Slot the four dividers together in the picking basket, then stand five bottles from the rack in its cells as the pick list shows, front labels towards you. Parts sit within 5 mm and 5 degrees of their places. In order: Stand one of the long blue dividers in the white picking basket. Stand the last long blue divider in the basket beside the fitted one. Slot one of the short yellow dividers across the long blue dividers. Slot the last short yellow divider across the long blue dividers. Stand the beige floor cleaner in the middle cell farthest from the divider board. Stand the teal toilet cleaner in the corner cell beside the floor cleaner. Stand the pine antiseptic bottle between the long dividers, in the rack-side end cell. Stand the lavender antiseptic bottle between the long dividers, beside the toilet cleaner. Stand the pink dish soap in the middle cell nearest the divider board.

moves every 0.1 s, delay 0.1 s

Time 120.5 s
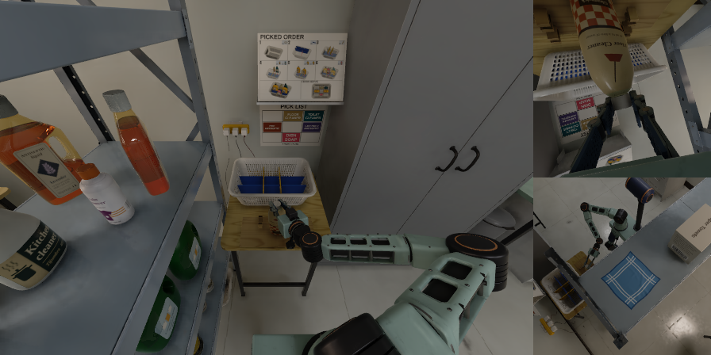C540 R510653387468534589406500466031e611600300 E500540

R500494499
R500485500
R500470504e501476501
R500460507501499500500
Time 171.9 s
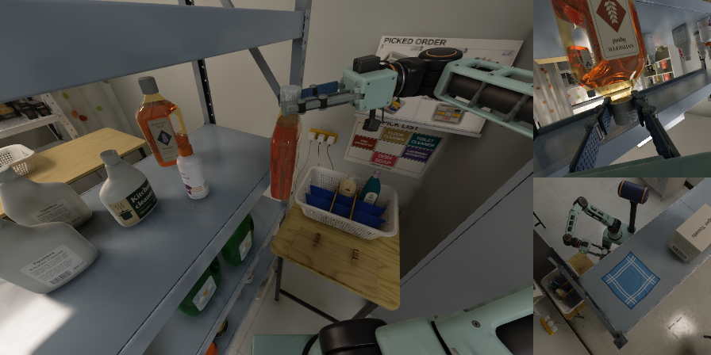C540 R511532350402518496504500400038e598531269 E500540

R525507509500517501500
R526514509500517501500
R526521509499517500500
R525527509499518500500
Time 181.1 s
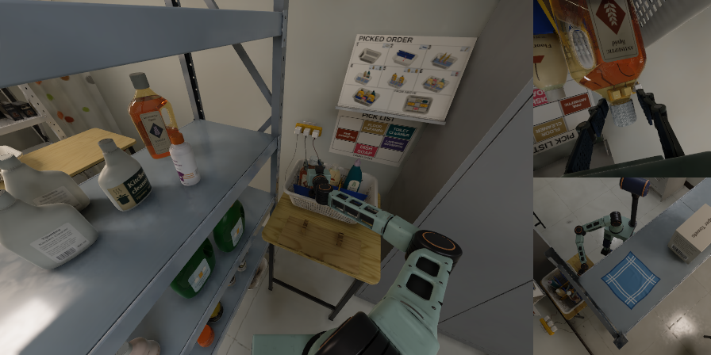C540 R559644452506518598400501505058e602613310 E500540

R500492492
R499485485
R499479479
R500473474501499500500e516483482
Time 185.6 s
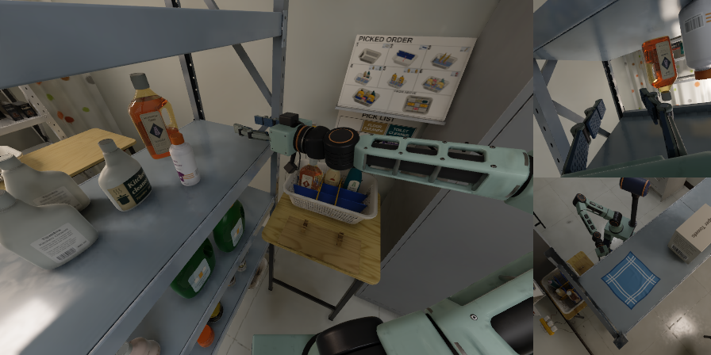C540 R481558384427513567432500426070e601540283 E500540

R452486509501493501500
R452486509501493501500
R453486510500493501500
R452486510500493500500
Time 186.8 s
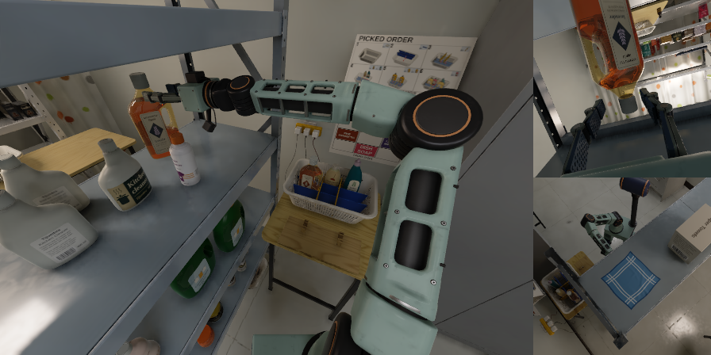C540 R421540395410510542458500409070e561533319 E500540

R493498503
R499500502500500500500
hold
hold
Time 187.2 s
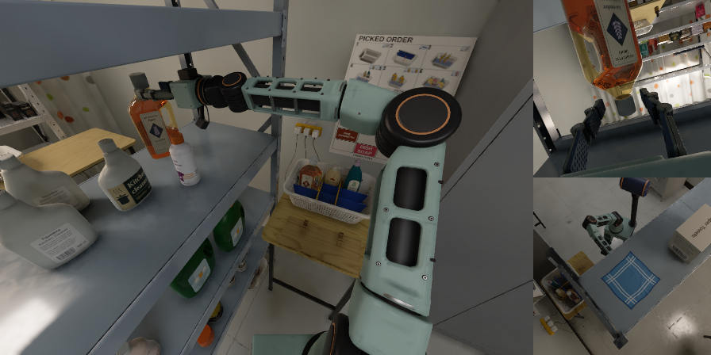C540 R417539396409509541459500409070e556533321 E500540

R498500502
R494499503
R488498505
R484498507
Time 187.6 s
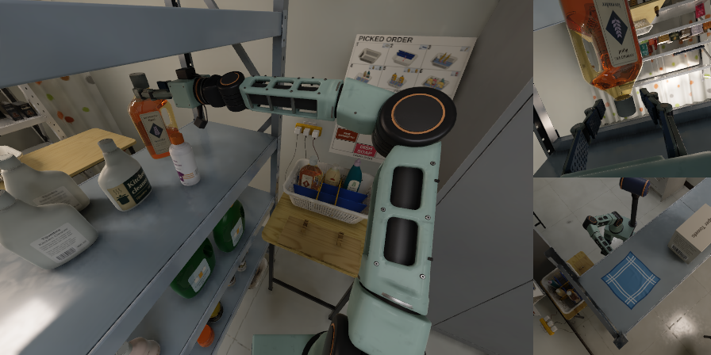C540 R415539397409509541459500409070e555533322 E500540

R482499508
R483500508
R488501506
R494503503
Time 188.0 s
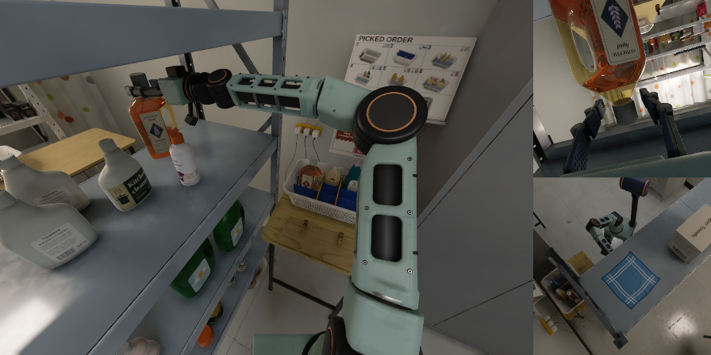C540 R408538400409509541459500409070e547533324 E500540

R498503501
hold
hold
R500500500501500500460
R500500500501500500460
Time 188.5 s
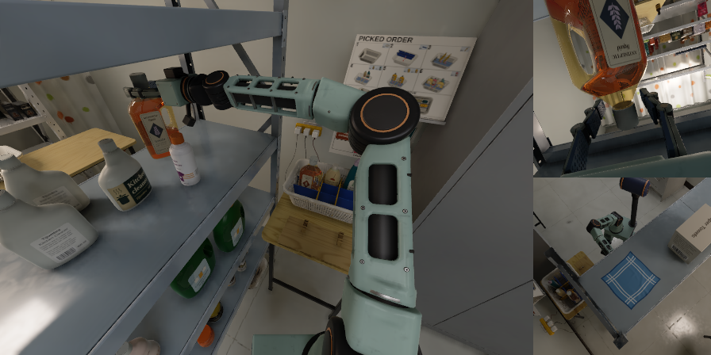C540 R407539400409509541459500409070e545534325 E500540

R500500500500500500460
R500500500500500500460
R501500501500500499460
R501502501500500499490
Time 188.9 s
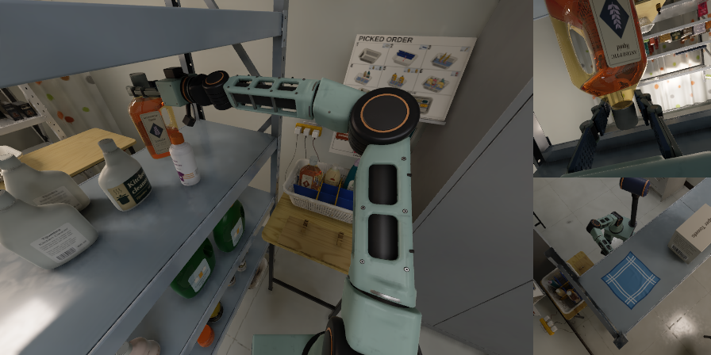C540 R407539400409508541459500409048e545534325 E500540

R500504501499500500460
R500505501499500500490
R500505501499500499490
R500505501500500499490
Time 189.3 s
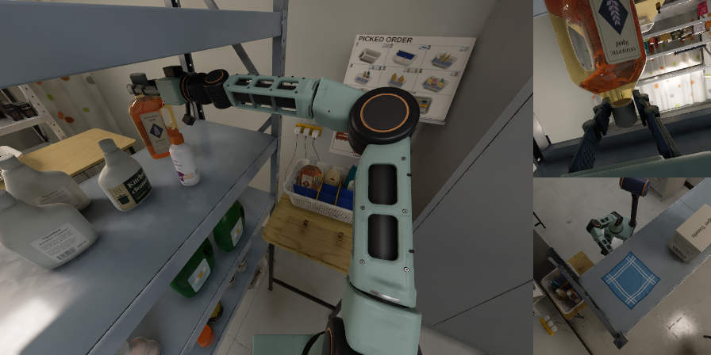C540 R407538400409508541459500409043e545534325 E500540

hold
hold
hold
R500502501499500499500
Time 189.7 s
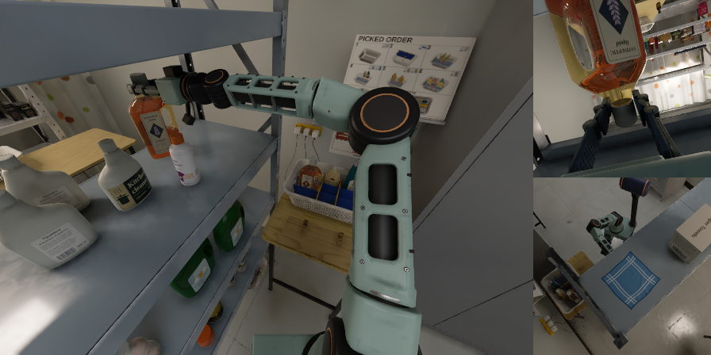C540 R407538401409508541459501409042e545534325 E500540

R501499501
R505496499499501499490
R512493497499501499461
R525492494
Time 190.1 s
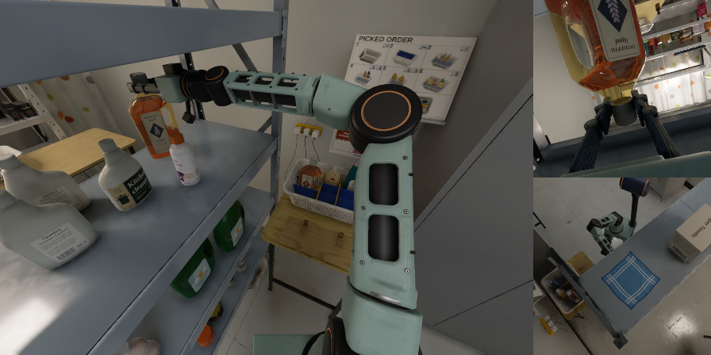C540 R408537400409510541459500409039e547531322 E500540

R536492490
R542492487500499500500e536495483
R541492486e536498483
R540493487e536501484
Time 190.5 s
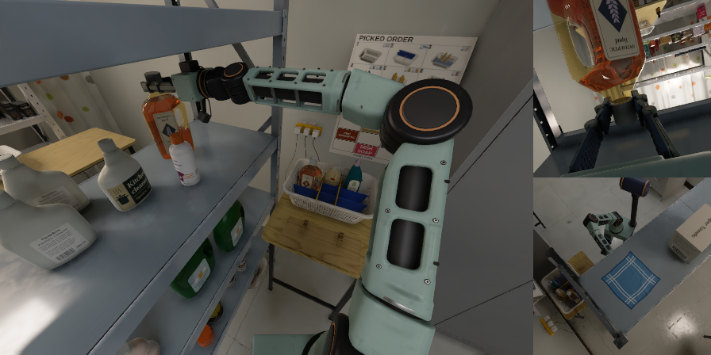C540 R421536397410511541459500409038e557529317 E500540

R541493487501499502500e536503483
R541494487
R541494487500498501500
R540493486
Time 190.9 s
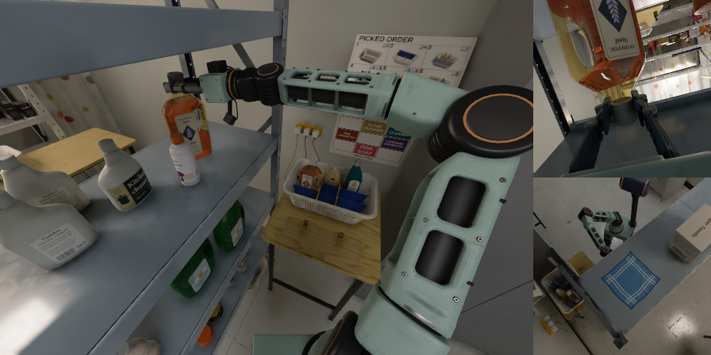C540 R439536391409511541459500409038e572529308 E500540

R540492485
R540491484
R541491484501499501500
R540491484
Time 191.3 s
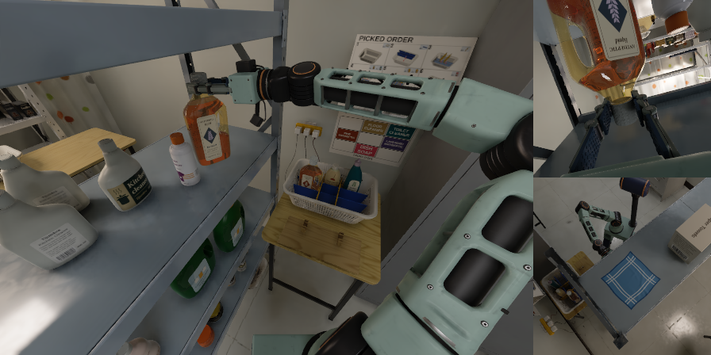C540 R459534385409511539460499408038e588531294 E500540

R540491484
R540491484
R540492484
R540494484
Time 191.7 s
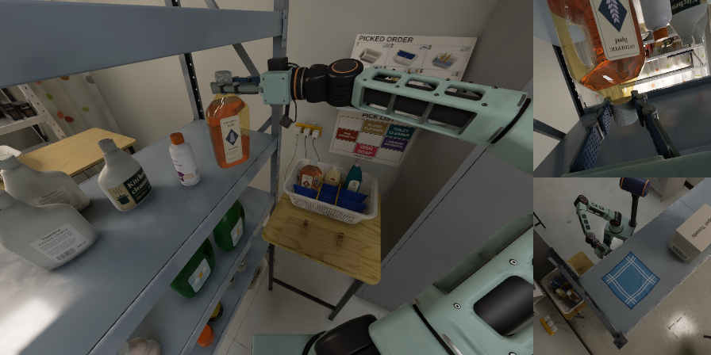C540 R474532379409512539461500408038e595532284 E500540

R540496484e517510471
R541497484e516510470
R541498485500501501500e515511469
R544501489500506501500e513510463
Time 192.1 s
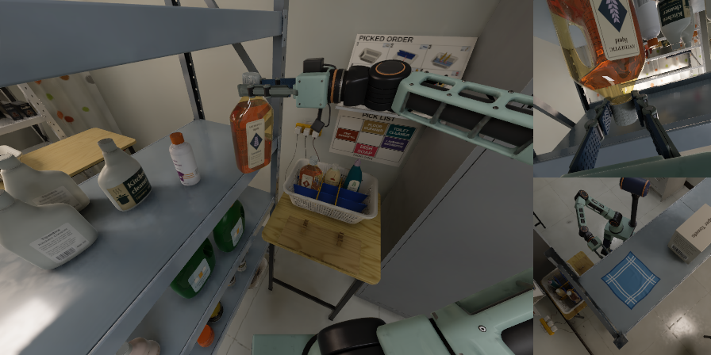C540 R493532371409511539460500408038e603537267 E500540

R546505493501511501500e511510458
R545513496501513501500e509512459
R543524498500513501500e508515462
R540531499500513501500e508518466
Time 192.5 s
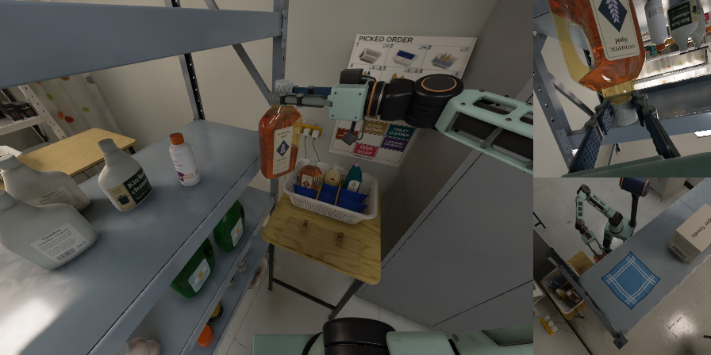C540 R510536369415511552448500415038e606540253 E500540

R538534499500513501500e507519468
R538535499500513501500
R537534499499513500500
R537535499499513500500
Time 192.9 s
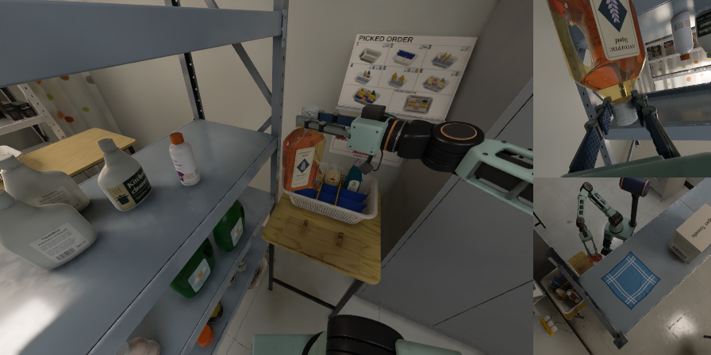C540 R527552369427510568432500427038e610549239 E500540

R537535498500513500500
R538535499500512501500
R537535499499512501500
R535534499499512500500
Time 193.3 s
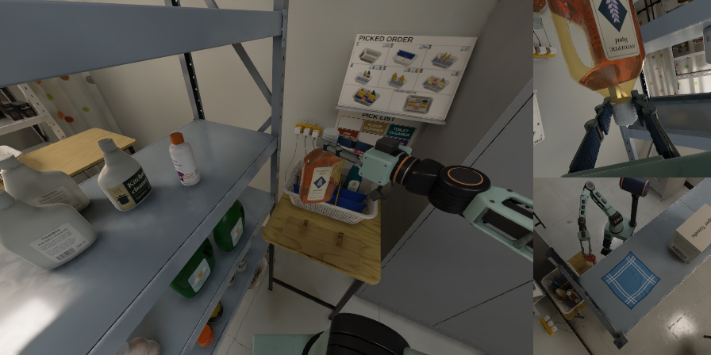C540 R546570369444510582417500444038e611562226 E500540

R533531498500512500500
R525522499500509501500
R515513499499505501500
R506505499
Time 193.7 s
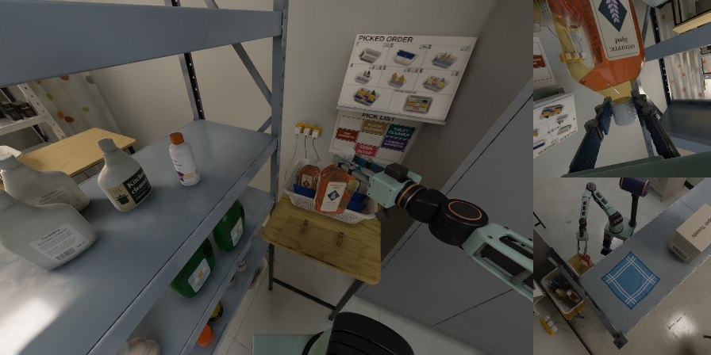C540 R558582369457510590410500457038e612569221 E500540

hold
hold
hold
R499498499501500501500
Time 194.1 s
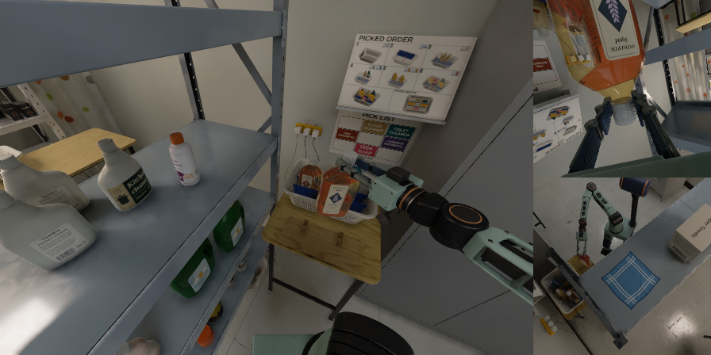C540 R560584368459511590409500458038e611569220 E500540

R500498500
R503499503501501500500
R508501508501502500500
R515504516501503500500
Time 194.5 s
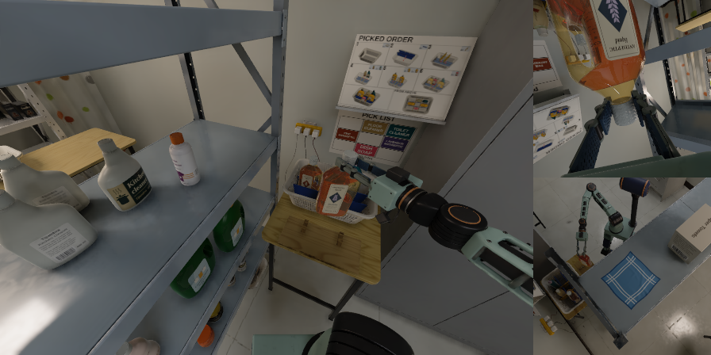C540 R560584369459511591409500459038e612570221 E500540

R521507524500504501500
R527510532500505501500
R530512536500506500500
R532512537500507500500
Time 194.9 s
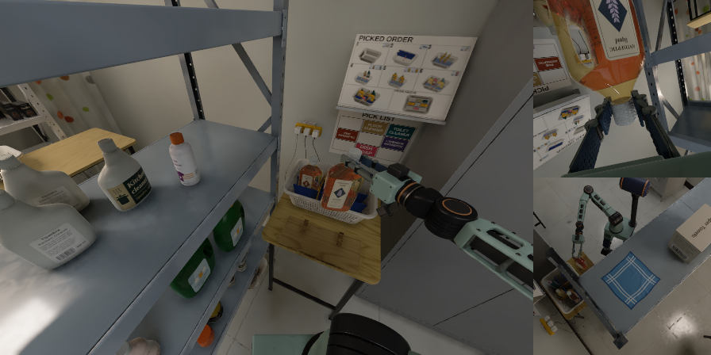C540 R569588380464510593407499464038e616573229 E500540

R532511536500507500500
R532511536500507500500
R532511537500507501500
R532511537500507501500
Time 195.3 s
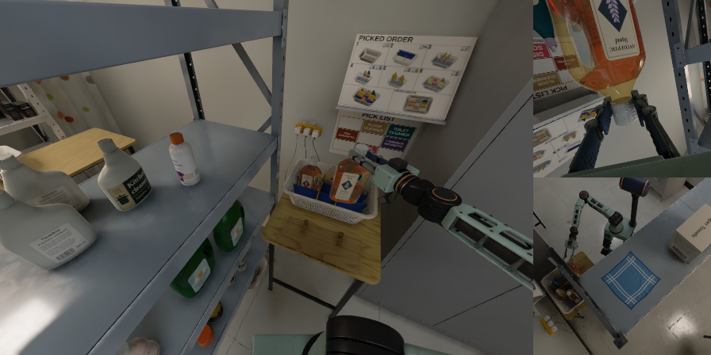C540 R583594396473511596404500473038e620578243 E500540

R532511537500507500500
R532510536500507500500
R531511536500506500500
R530512535500506500500
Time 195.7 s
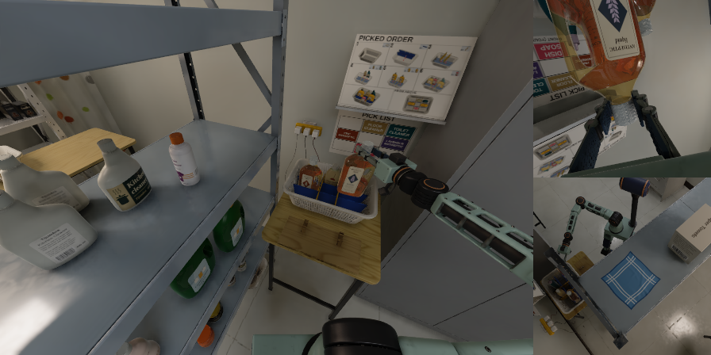C540 R597600413483511598402500483038e622583257 E500540

R527514531500506500500
R518522520500505500500
R509528510
R503524502
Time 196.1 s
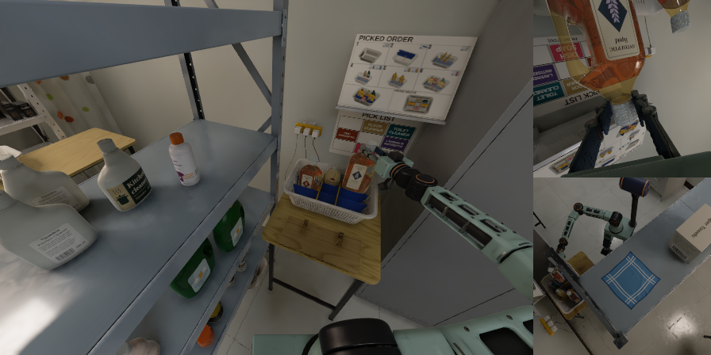C540 R609611427491512599400500491038e621594270 E500540

R500515499501500501500
R499505499
R499499499
hold
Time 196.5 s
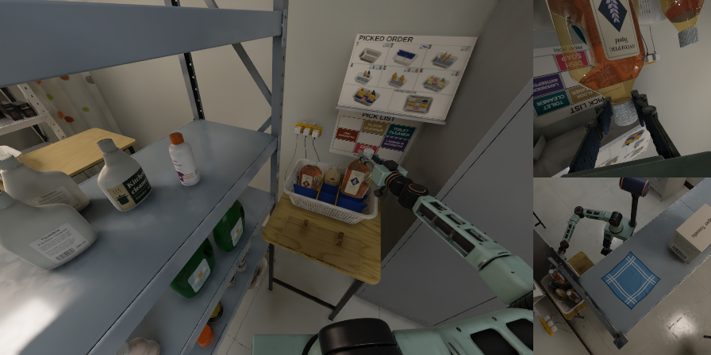C540 R610618428491511599400500491038e621599271 E500540

hold
hold
hold
R500496498
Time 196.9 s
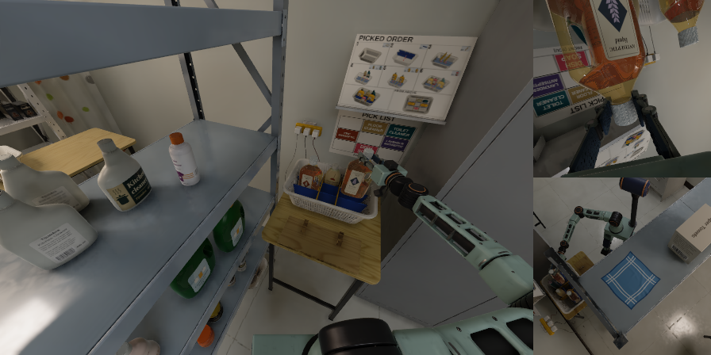C540 R610618428491512599400500491038e621599270 E500540

hold
R499496498
hold
hold
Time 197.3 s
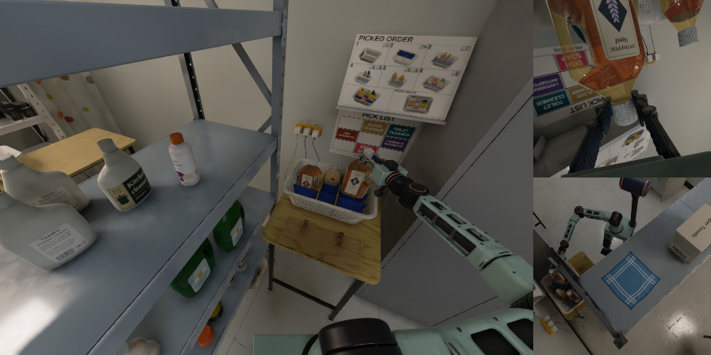C540 R609617427491512599400500491038e621599270 E500540

hold
R501499500
R501502501500500500500
R501507501
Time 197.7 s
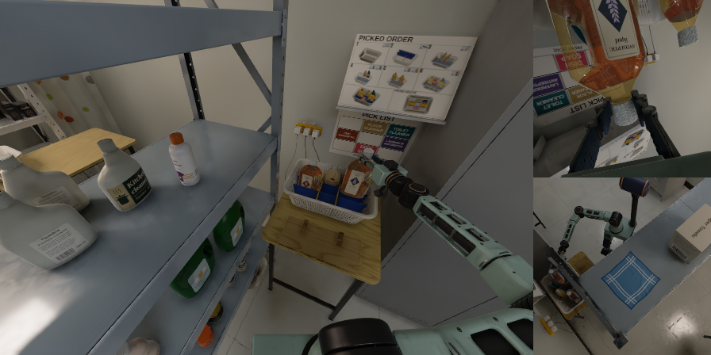C540 R610618428491512599400500491038e621599271 E500540

R500511500
R500515499
R500519499
R499526498
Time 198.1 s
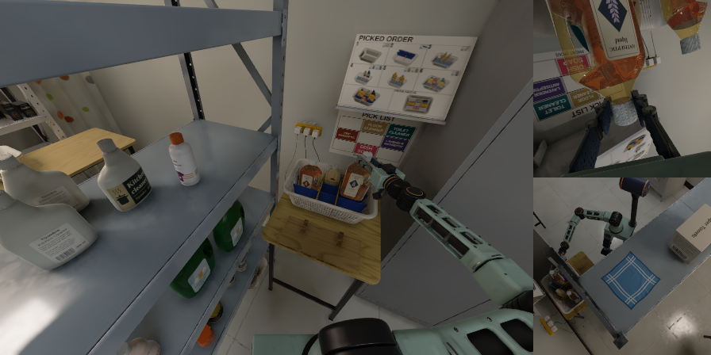C540 R610623428491512599400500491038e620604271 E500540

R499531498
R499530499500500501500
R500524499
R499518499
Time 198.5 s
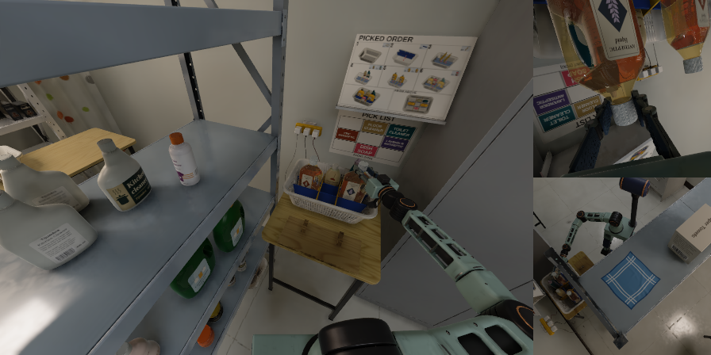C540 R610636428491512599400500491038e618616271 E500540

R499511499
R499505499
R499501499
R500501499
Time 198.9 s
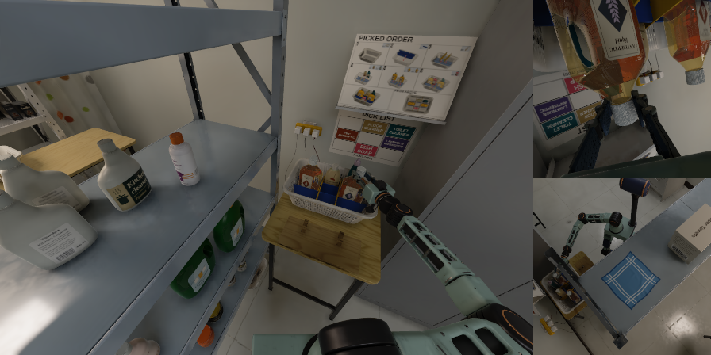C540 R610643428491512599400500491038e616622271 E500540

R500503499499500500520
hold
hold
hold
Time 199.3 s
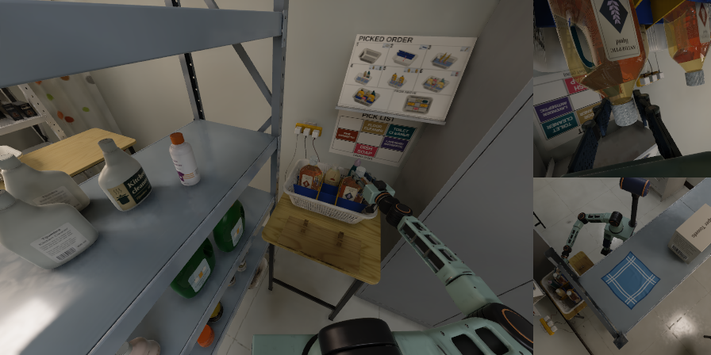C540 R610643428491513599400500491057e616621272 E500540

hold
R500500500
hold
hold
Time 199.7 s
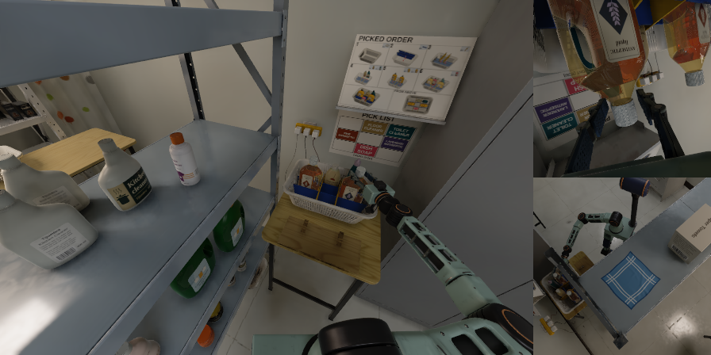C540 R610643428491513599400500491058e616621272 E500540

hold
hold
R500501501
R500502501
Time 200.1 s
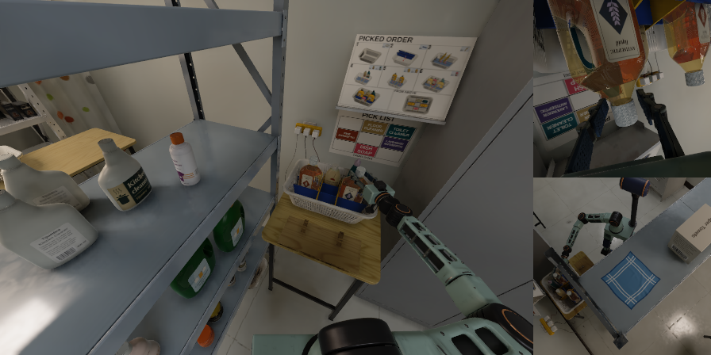C540 R610643428491513599400500491058e616621272 E500540

hold
hold
hold
R501496497
R501492492
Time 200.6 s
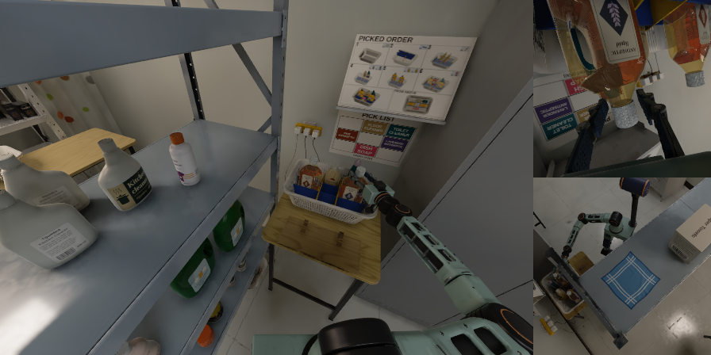C540 R610644428491513599400500491058e616622272 E500540

R502485485
R502478479
R500472473
R497469471500499500500
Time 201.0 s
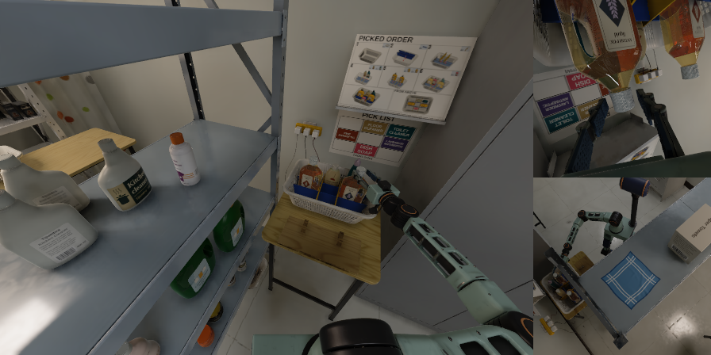C540 R611638422492513599400500492058e619616265 E500540

R489468470500497500500
R481469471500495500500
R473469472500494500500
R468469472500493500500
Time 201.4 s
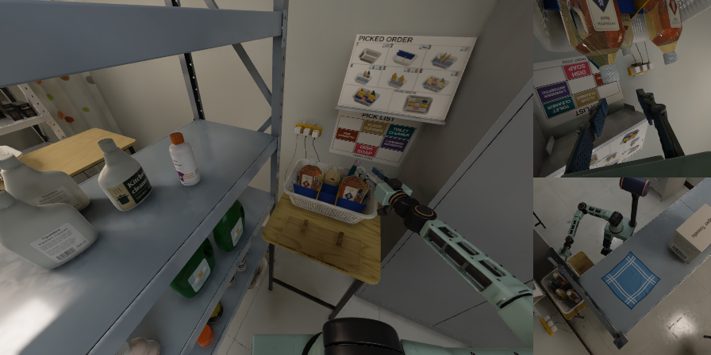C540 R606624409488513598401500488058e622603253 E500540

R466468471499493500500
R466469471499493500500
R466469471500493499500
R466468472500492499500
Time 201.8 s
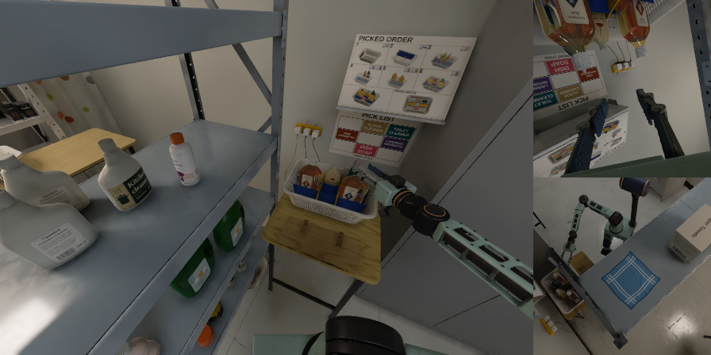C540 R590610395479515597402500478058e621585240 E500540

R466468472499492500500
R466469472499493500500
R466469471500493500500
R467469471500493500500
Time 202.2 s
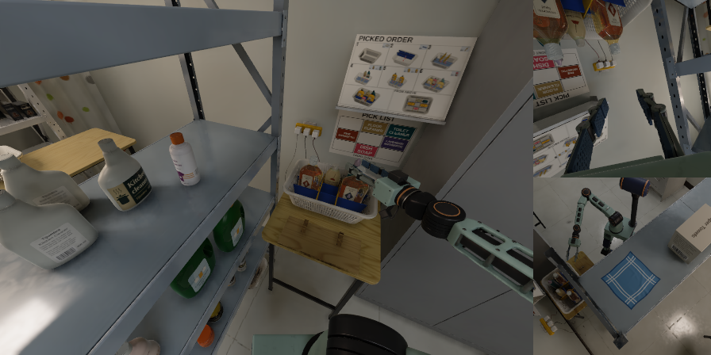C540 R576596382469516594405500469058e616571230 E500540

R468470473500493500500
R470472475500493500500
R478479481500495500500
R486487488500496500500
